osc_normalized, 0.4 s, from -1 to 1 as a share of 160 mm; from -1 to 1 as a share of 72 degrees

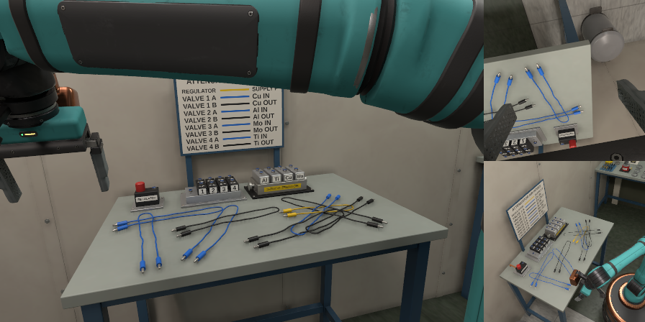R 378 462 255, 39 0 -92, 0 100 0, 110. Camera -80 308 380, 93 -27 -24, -29 -96 -4

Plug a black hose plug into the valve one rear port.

[0.007, -0.005, -0.002, 0.000, 0.000, 0.000, -0.27]
